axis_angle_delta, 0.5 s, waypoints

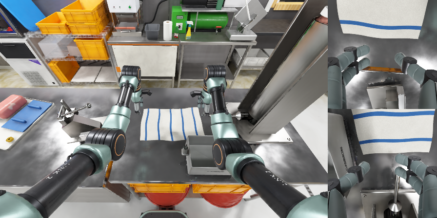R 614 -206 178, 0 -1 -100, 100 3 0, 40, tips 0 -29 145, 12 28 147, -12 28 147. L 643 144 155, 0 -1 -100, -100 -3 0, 39, tips 0 29 145, 12 -28 146, -12 -28 146. Base. Head 0 49. Camera 136 6 742, 65 0 -76, 0 -100 0

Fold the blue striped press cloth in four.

right position: 0.0 -0.4 -0.1; rotation: 0.98 -0.21 -0.02 0.4; gripper: 4.0; thumb: 0.0 0.0 0.0; index: 0.0 0.1 0.0; middle: 0.0 0.1 0.0
left position: 0.0 -0.4 0.1; rotation: 0.99 -0.13 -0.03 0.3; gripper: 3.9; thumb: 0.0 0.0 0.0; index: 0.0 0.0 0.0; middle: 0.0 0.0 0.0
base: -0.1 -0.1 -0.1
